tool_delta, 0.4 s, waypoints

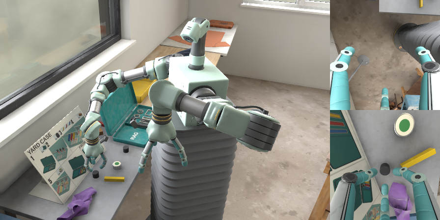R -311 1008 1112, 0 100 0, 46 0 -89, 42, tips 0 -29 147, 25 14 147, -25 14 147. L 8 632 746, 0 100 0, -26 0 97, 142, tips 0 82 147, 71 -41 147, -71 -41 147. Base. Camera 1079, 2 52 86, 100 -4 0

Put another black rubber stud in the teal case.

R499499541500500500499t500500500i500500500m500500500 L500500500500500500500 B500500500
